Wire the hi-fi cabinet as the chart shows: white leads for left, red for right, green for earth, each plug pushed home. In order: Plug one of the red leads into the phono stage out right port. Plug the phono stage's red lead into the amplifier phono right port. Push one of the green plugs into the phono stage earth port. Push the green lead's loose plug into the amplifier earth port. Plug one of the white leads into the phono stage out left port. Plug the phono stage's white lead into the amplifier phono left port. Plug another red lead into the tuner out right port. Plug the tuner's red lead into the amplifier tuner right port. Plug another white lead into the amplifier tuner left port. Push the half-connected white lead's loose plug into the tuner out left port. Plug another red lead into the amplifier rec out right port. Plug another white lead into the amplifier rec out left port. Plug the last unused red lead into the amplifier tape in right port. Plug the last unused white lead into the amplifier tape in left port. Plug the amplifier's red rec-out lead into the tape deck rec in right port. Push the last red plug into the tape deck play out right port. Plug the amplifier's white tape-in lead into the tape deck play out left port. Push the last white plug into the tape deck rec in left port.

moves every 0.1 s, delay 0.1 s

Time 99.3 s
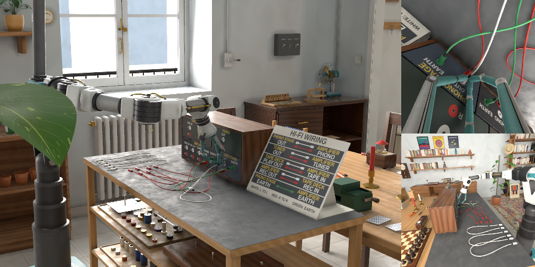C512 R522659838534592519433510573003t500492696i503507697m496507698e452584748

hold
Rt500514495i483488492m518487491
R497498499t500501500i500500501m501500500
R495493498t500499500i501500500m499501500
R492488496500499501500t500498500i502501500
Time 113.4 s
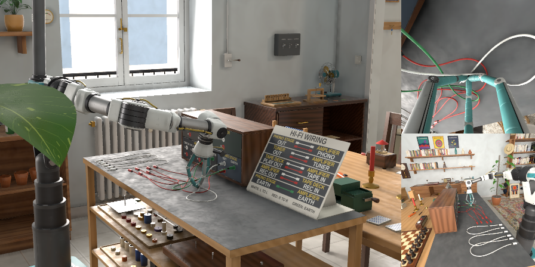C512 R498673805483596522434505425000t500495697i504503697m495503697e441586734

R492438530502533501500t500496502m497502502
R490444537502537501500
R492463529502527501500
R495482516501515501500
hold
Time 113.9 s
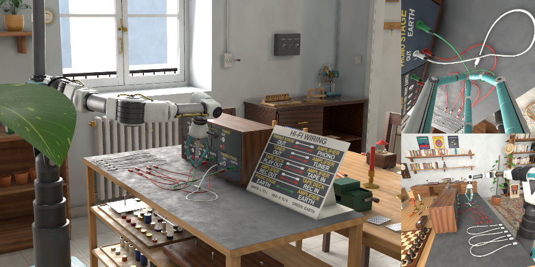C512 R496654815492596528412506453007t500490699i508505699m492505699e439582731

hold
hold
hold
R496505495500494500500t500499500i502501500m498501500
R494513489500487500500t500493500i506504500m493504500
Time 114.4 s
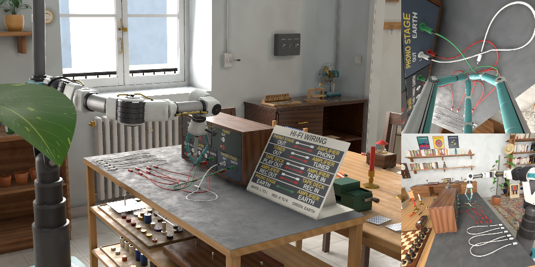C512 R496653816492595529410506457008t500490699i509505699m491505699e439582731

R495526484501478500500t500492500i507504500m492504500
R497536481501471500500t500494500
R499542483501470500500
R500543487501473500500
R501538493500481500500
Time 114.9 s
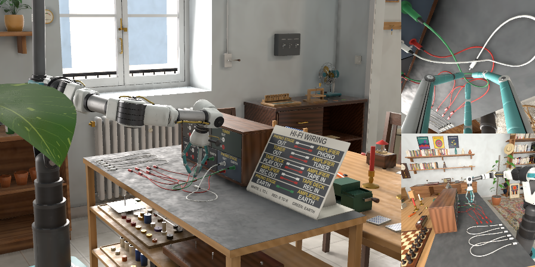C512 R494664810483595526427506432024t500481699i516509699m483509699e439584732

R501530497
R503521498
R505513496
R508507492
R509504491
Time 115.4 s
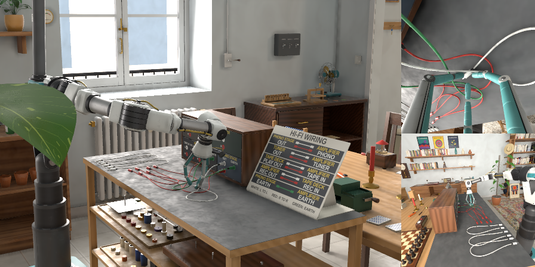C512 R496675808480595524436506423024t500481699i516509699m483509699e442588735

R506504493
R503505497
Ri503501501
hold
R499503501i507502502
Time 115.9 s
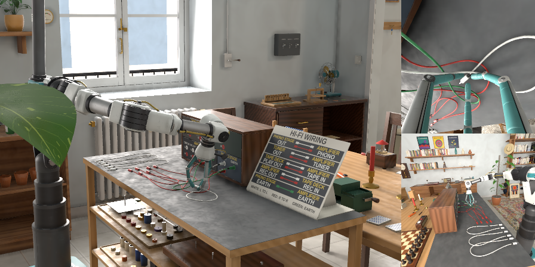C512 R498676806480595524436506423022t500481699i511509698m483509699e442588736

Ri508502503
Ri509502503
Ri510502504
Ri511502504
Rt500502500i506500503m502499500
Rt500504500i502498502m504498500
Rt500504500i501498502m504498500
R498502501t500504500i501498502m504498500
Rt500505500i501498502m504498500
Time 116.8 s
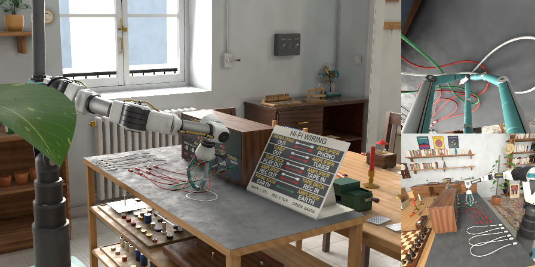C512 R498677806480595523436506423015t500485699i509507697m487507699e443589736

Rt500499500i501498502
Rt500501500i503500502m501499500
Rt500514495i488491495m516491493
Rt500528489i474483487m531482484
Rt500535483i464477478m539477476
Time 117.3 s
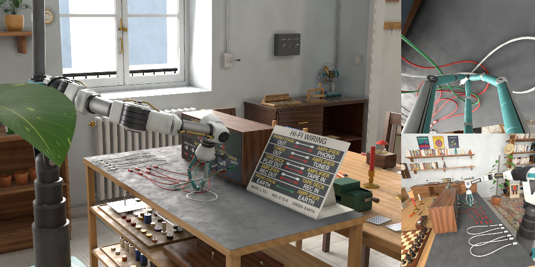C512 R498677806480595524436506423007t500487699i505506697m494506698e442589736

R497499501t500534484
R497495501i468477479
R497487501t500532486
R498474502500503500500t500529488i471479483m532478481
R497461506501508500500t500522491i479484488m524482486
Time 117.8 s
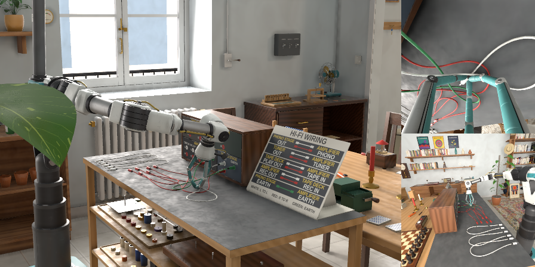C512 R498675806480595524436506423004t500490698i503506697m495507698e442588735

R494447516501521500500
R490438529501534500500
R487438546501546500500
R484444559502554501500
R483456569503557501500
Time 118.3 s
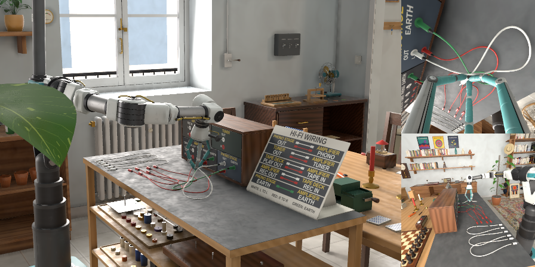C512 R496655816491595530412507452005t500489698i504506697m495507698e439583732

R483468575503559501500
R483480578503559500500e525504531
R485490581503559500500t500525490i476482486m527481484e534504546
R487502581503558499500t500529488i471479483m532478481e539508559
R490513580502557499500t500532485i468477479m535476477
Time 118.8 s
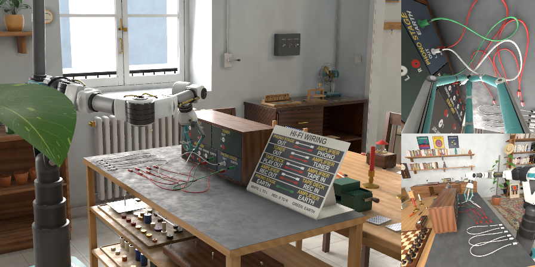C512 R492646845516594530404507529005t500490698i504506697m495507698e446584740

R495523571502549498500
R499528556502536498500
R502528537501523499500t500528488i471479483m532478481
R503524521t500522492i479483489m524482487
R504517511
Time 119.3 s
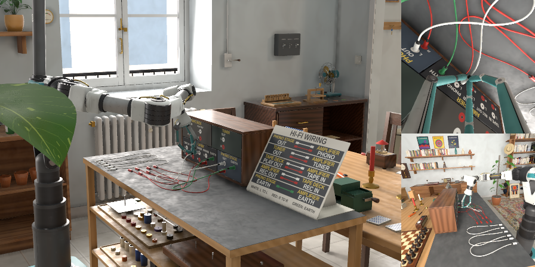C512 R492655868530594518433507574004t500490698i503506697m495507698e459589765

R505510506i479483488
Rt500523491
R501501502500500499500
R500499501
hold
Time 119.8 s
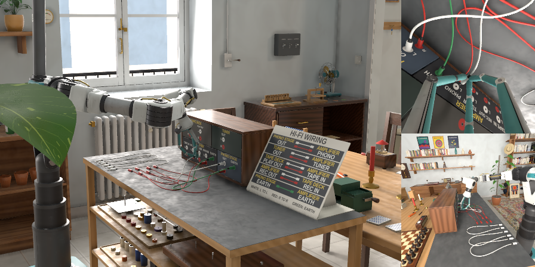C512 R494659870531593518435507575005t500489698i504506697m495506698e460591769

hold
R504498502497501506500
R509497504495502511500
R511497506495502511500
R510497507
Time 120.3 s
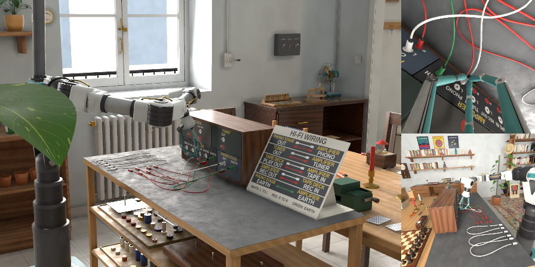C512 R496659871525596514435506576005t500489698i504506697m495506698e461591772

R509497506498501503500
R508497505
R506498504
R503499503
hold
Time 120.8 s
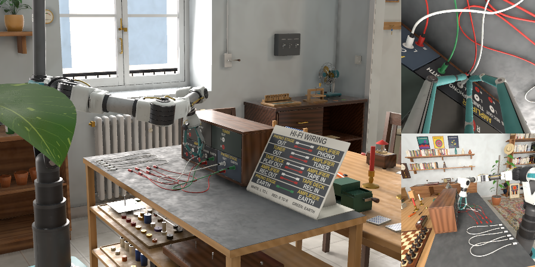C512 R499659873521597512436505577005t500489698i504506697m495507698e462591778

hold
hold
hold
R499499500502500497500t500521492i481486490m520484489
R499499500503500494500t500517494i486488493m515487492
R499499500505500491500t500515495i488490494m513488493
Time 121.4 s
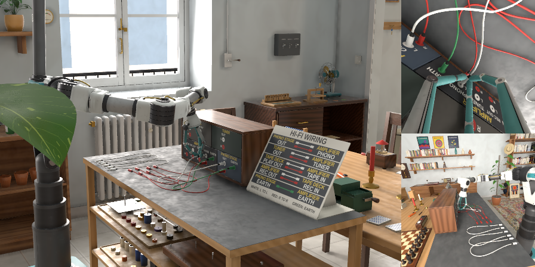C512 R500659873522597512436505577005t500489698i504506697m495507698e462591778

R499499501506500490500t500514495m512488494
R500499501505500492500i488490494m512489494
Rt500513496i489491495m510489495
Rt500512496i490491495m509490495
Ri491492496m508491496
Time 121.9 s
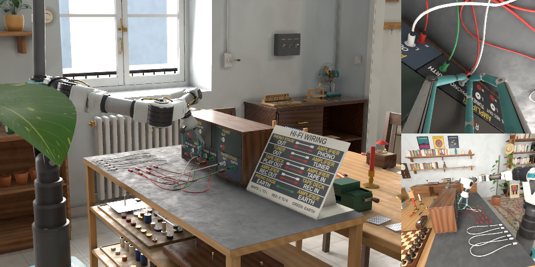C512 R500659873531593518436507577006t500489698i505507697m496507698e461592773

Rt500511496m507491496
Rt500511497i492493497m506491497
Rt500514496i487490494m510489495
R501499502500500499500t500524490i475483486m522482487
Rt500532485i465478478m532477479
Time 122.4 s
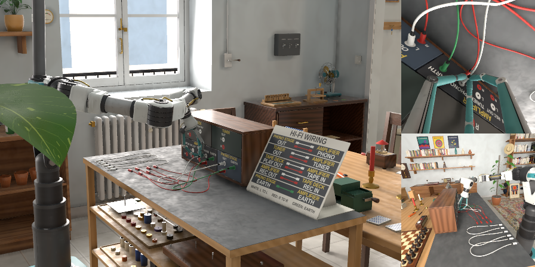C512 R500659873532593518437507577006t500489699i506507698m496507698e461592772

R503499503t500530486i467478480m531477480
R505498504t500530487i466477479m532475479
R507498505i466476478m534475477
R509498506t500529487
hold
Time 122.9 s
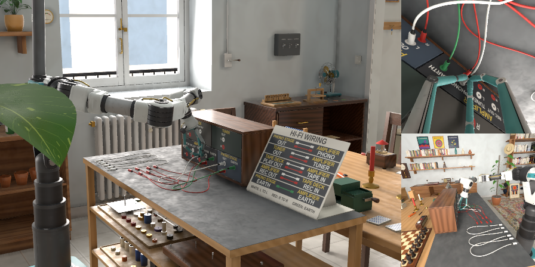C512 R501659874532593518437507577004t500492697i506507697m498508698e461592774

hold
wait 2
R504499503i463477478m531475478
hold
R504500503
R506500504
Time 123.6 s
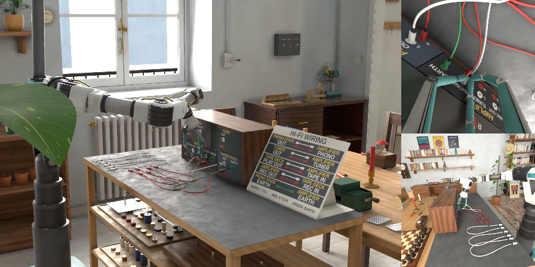C512 R502659874532593518437507577004t500493696i507508697m499508698e461592774

R507500505t501527488i462478477
R507499505
R505499504t501526489
Rt501524490i463479478m530475479
hold
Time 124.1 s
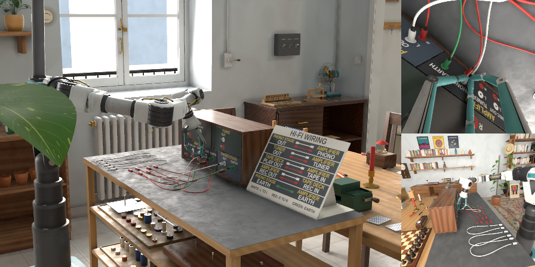C512 R502659875532593518437507577004t500493696i507508697m499508697e462592775

hold
R501498501t501513496i480489491m516487491
R497497499t500501500i500500501m500500501
R494493498t500499500m499500500
R491488496500499500500t500499500i501500500m499501500
R485484495500494500500t500498500i501500499m499501499e498491488
R479481495500486500500t500496501i502500499m494502500
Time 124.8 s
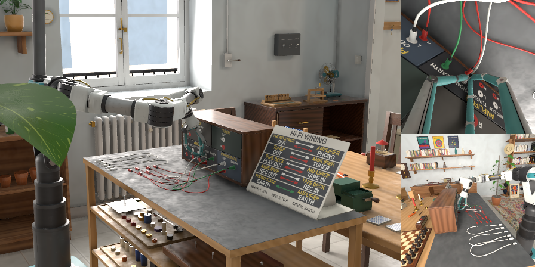C512 R501657874532593518436507577008t500491696i509509699m497509698e461591773

R469482497500473500500t500495502i503499501m491500501
R459483500500460500500t500495502i504499501m491499501
R450487505500450500500
R445491510500445500500t500498501m497499501
R443496514500442500500i501500501
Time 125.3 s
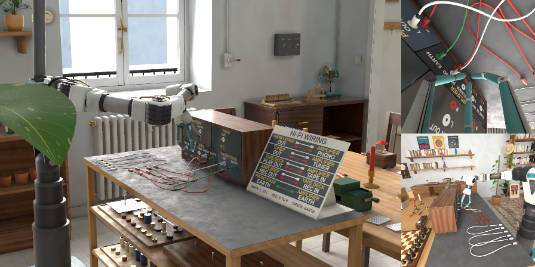C512 R487651874521593530409507542018t500485699i513508699m487509699e459589764

R442500518500441500500i501500500
R442506521500440500500t500499500i501500500
R442510523500441500500e505511521
R445516525500443501500
R450521524500447500500
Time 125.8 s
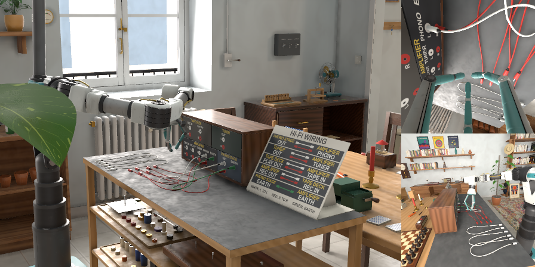C512 R463653882494593536407508464021t500483699i514508699m486508700e460593770

R459524521500459500500
R469524517500471500500
R479520512
R487517508
R492512505
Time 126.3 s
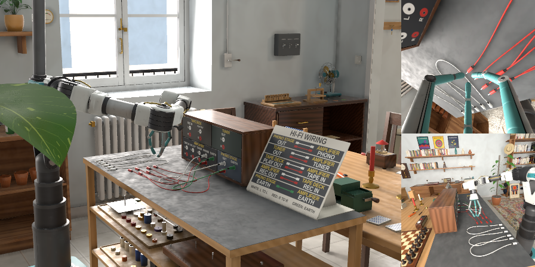C512 R449661888479593529432507427021t500483699i514508699m486508700e461598779

R494508503
hold
hold
hold
hold
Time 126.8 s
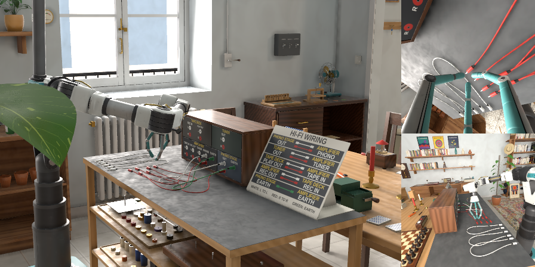C512 R447665890478593529433507426021t500483699i514508699m486508700e461600780

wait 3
R499500500
hold
hold
R500515498500499500500
R501530497
R501537497
R501533499
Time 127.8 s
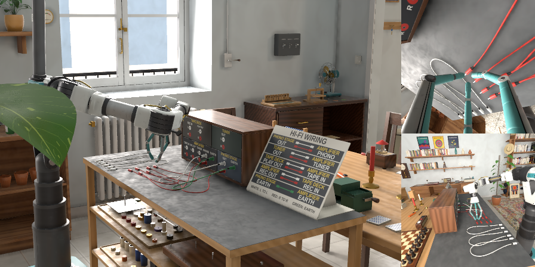C512 R447669889478593528434507425021t500483699i514508699m486508700e461601780

R499521499
hold
hold
Ri504502503
Ri506503503
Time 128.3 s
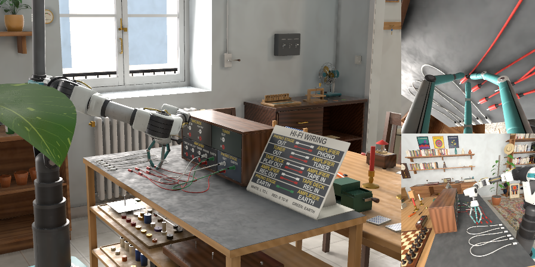C512 R448677888478593529434507425018t500483699i510506697m486508700e460604779

R498503501i507503504
R498503501500499500500i509504504
Ri510504505
R498504501i511504505
R497505502i512505506
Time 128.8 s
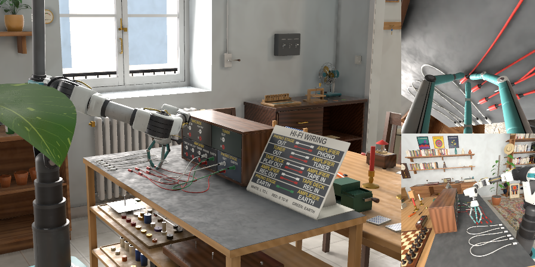C512 R448677888478593528434507425017t500483699i509506697m486508700e460605779

Ri513505506
Ri514506506
Ri514506506
Ri515506506
Ri516506506
Ri517507506
Rt500503500i505501504m504498500
Rt500504500i501499502m505497500
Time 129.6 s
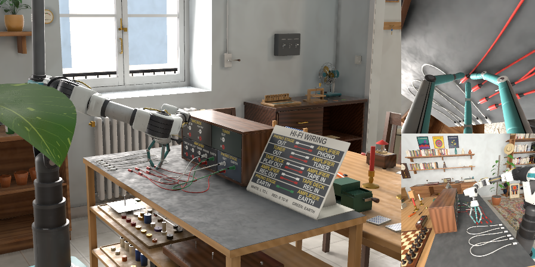C512 R448676889478593528435507425018t500483699i511507698m486508700e460605780

Rt500504500i500499502m505497500
Rt500501499m502499499
Rt500514494i488492495m517490492
Rt500527489i475484487m531482483
R497501501t500534485i467479480m536478478
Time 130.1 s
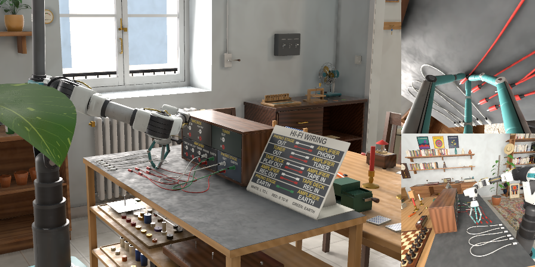C512 R448677889478593529435507425006t500486698i504505696m494505698e460605780

R497495500t500532486m534477479
R498488499500502500500i469478481
R500476496500506500500t500530487i471478482m532477480
R505465489500513500500t500523492i480483489m523482487
R513455476500525500500t500522492i482484490m522483488
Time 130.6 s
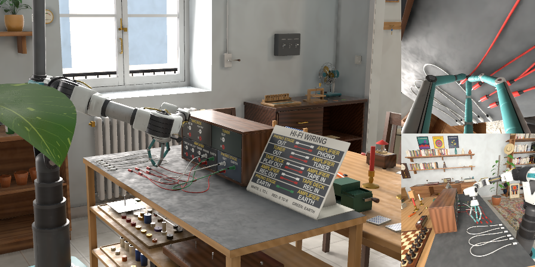C512 R448672888479593530431507428004t500488698i503505696m495505698e460603778

R522451462500536500500t500522492
R532450449500545500500i481484489m521482488e486465438
R538453441500549500500t500525490i478482487m524480486
R543457437500550500500t500528488i474479484m528478483
R547463436499550500500t500531486i471477481m532476480
